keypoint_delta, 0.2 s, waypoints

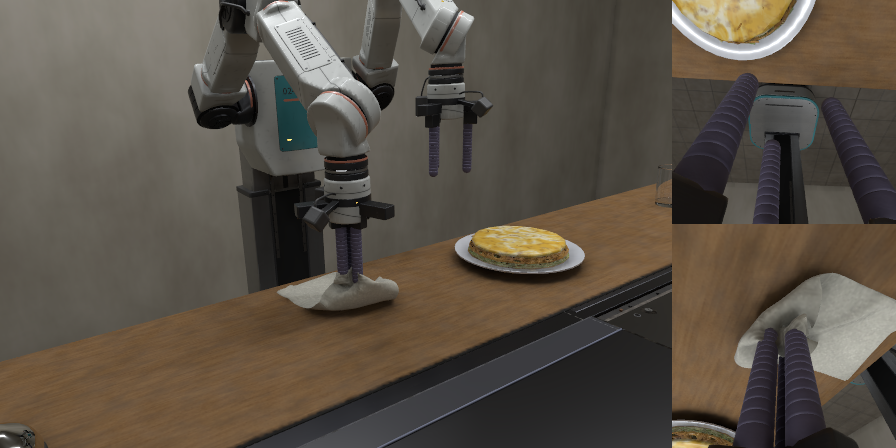R 9 305 718, 0 100 0, -96 0 -28, 9. L 202 190 959, 0 100 0, -68 0 -73, 65. Camera 360, -1 29 96, 100 5 0

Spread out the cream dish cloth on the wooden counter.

R508502485495501494502500504 L472516484505499502491499502
